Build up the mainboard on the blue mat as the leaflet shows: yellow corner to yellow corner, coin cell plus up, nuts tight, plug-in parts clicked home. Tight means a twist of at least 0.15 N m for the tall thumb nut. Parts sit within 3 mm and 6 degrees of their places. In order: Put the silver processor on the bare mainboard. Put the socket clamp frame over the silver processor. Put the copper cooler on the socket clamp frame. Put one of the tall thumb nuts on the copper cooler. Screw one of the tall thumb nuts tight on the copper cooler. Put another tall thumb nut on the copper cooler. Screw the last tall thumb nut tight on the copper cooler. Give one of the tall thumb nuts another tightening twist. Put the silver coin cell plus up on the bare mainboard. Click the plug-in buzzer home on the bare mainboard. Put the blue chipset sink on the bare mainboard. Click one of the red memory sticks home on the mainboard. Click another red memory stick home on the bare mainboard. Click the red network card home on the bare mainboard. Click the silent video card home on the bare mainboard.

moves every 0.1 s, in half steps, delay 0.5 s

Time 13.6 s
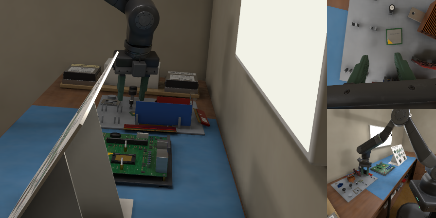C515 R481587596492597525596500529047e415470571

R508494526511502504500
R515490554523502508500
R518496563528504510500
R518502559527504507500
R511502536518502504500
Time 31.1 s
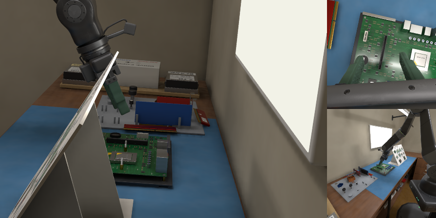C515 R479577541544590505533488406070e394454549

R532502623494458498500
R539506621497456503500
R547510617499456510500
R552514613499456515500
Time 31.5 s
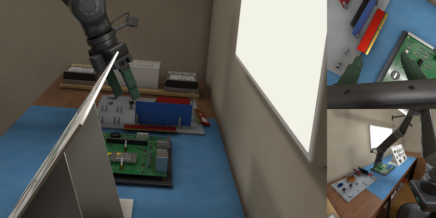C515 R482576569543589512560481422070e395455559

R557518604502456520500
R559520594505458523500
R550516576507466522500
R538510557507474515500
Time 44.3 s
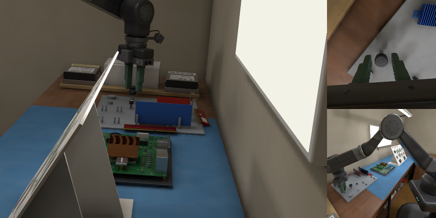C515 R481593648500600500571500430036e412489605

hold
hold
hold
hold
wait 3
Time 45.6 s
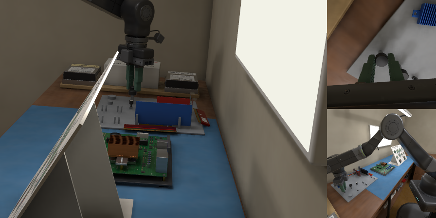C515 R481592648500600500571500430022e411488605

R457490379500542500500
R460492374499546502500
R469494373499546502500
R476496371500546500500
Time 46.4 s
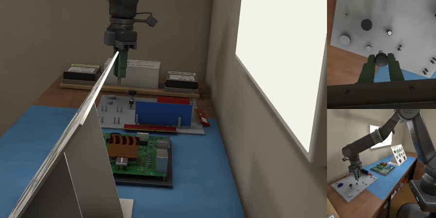C515 R470577615500600500537500407022e400464582

R506498371497548501500
R512498371497548501500
R521498370498548499500
R529498372498546499500
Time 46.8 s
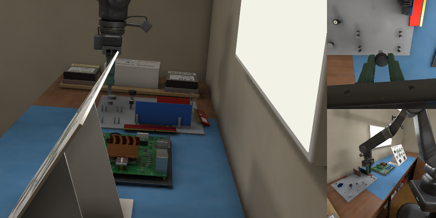C515 R467577587500600500501500400022e398458568

R540498376500546500500
R547498381500544500500
R545498393498540499500
R539500410498534499500
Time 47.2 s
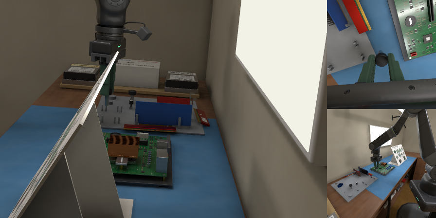C515 R469577559500600500465500406022e400457556

R526514441498522499500
R512528470498510499500
R503520491
hold
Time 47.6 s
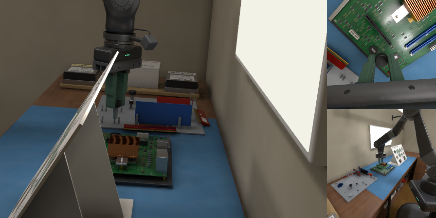C515 R478576532500600501436500423022e408461545

hold
hold
hold
hold
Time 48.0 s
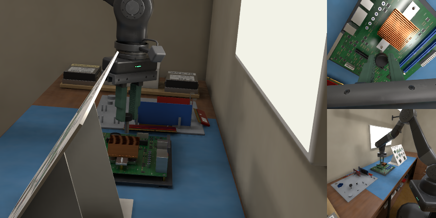C515 R483581521499600500425500434022e413465541

R497500503
hold
R497498501
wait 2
R498500499
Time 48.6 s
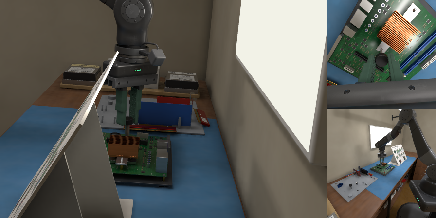C515 R483581521500600500425500433022e413465541

R498504499
R497508501
R496510501
R497510501
R498510499
R497510501
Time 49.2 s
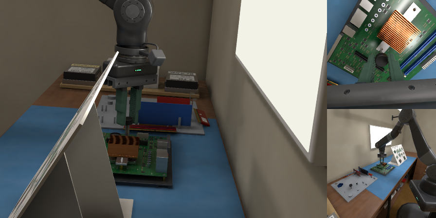C515 R483581521500600500426500433022e413465541

R497498501
R499496502
hold
hold
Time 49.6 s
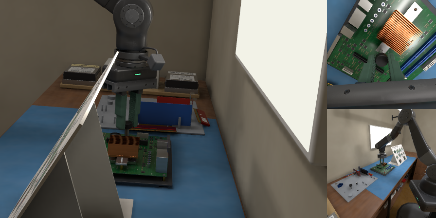C515 R483583521500600500425500433022e414466541

hold
hold
R499498502
R499500502
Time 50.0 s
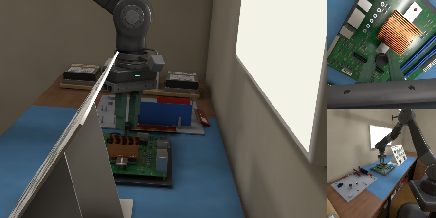C515 R483583521499600500425499433022e414466541

R499502502
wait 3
R499502502
hold
R499502502
R499502502
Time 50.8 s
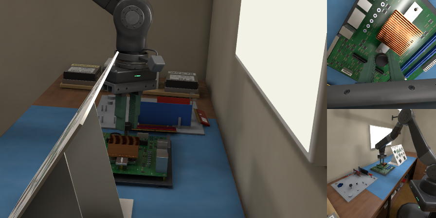C515 R483584521499600500425499433022e414466541

R499502502
R498502499
R498504499
hold
hold
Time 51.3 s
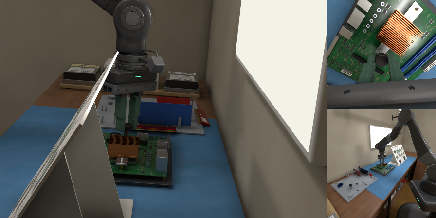C515 R483584521499600500425499433022e415466541

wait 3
R496506499
R497504501
hold
R499504502
hold
R500506500
R503504499501502498500
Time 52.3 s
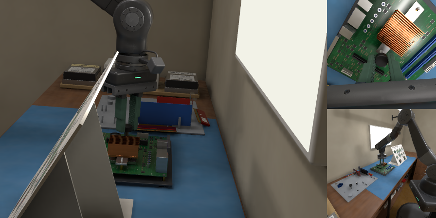C515 R483585521499600500426499433022e415466541

R501504498
R501506498501500498500
R501504496
R499504496
R497504497
hold
R497506497
R494506498
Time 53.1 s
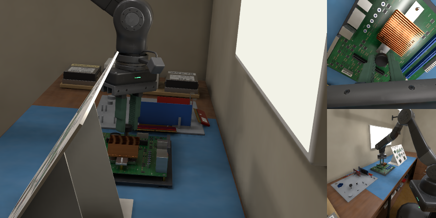C515 R483585521500600500425500434022e415467541

R494504498
R494504500
R493504502
R495506502
R494506504
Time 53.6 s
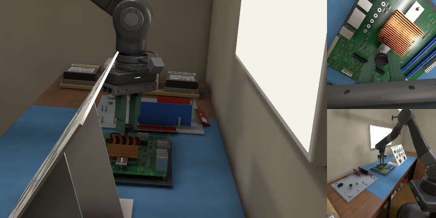C515 R483585521500600500425500434022e415466541

R496504505
hold
R498506506
R500506506
R502506507
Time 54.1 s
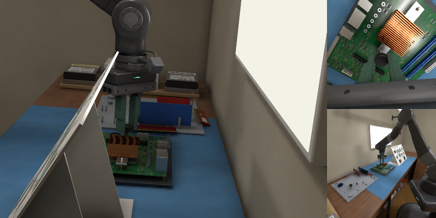C515 R483585521501600500425500434022e414466541

R502504505
R504504506
R505506504
R503506503
R502504501
R498504499
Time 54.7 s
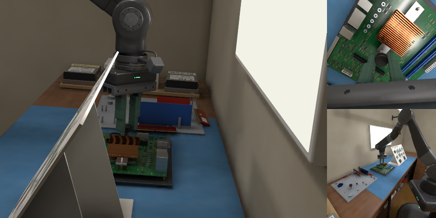C515 R483585521500600500425500434022e415466541

R496504499
R494506498
hold
R494504500500502500500
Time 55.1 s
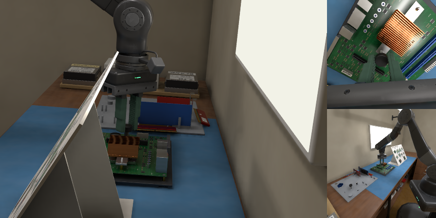C515 R483585521500600500425499434022e415467541

hold
R494506498
R493506496
hold
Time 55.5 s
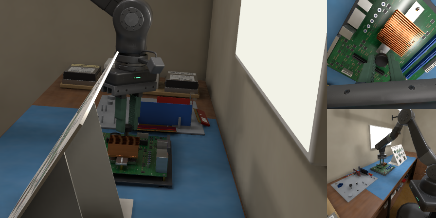C515 R483585521500600500425500434022e415466541

R491504495
R490504492
R489506490
R498498499500500500500
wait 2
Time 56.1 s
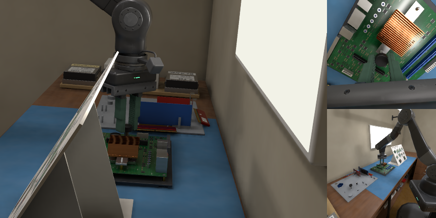C515 R483585521501600500425501434022e414466541

hold
hold
R496498499498546499500
R496498499498594499500
